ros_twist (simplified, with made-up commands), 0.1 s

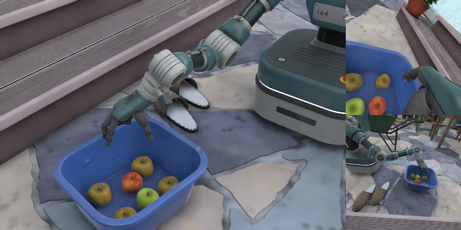R 721 -264 211, 2 0 -100, 72 -69 1, 95, tips 14 -8 124, 24 102 125, 6 102 126, -10 40 66, -22 39 59. Camera 1265 310 872, -63 -49 -60, -62 79 0

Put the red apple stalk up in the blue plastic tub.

twist: {linear: {x: -0.096, y: 0.021, z: 0.163}, angular: {x: 0.00, y: 0.00, z: 0.00}}
gripper: {position: 0.095}
thumb: {thumb_x: 0.000, thumb_y: 0.000, thumb_z: 0.000}
index: {index_x: 0.000, index_y: 0.000, index_z: 0.000}
middle: {middle_x: 0.000, middle_y: 0.000, middle_z: 0.000}
ring: {ring_x: 0.000, ring_y: 0.000, ring_z: 0.000}
little: {little_x: 0.000, little_y: 0.000, little_z: 0.000}
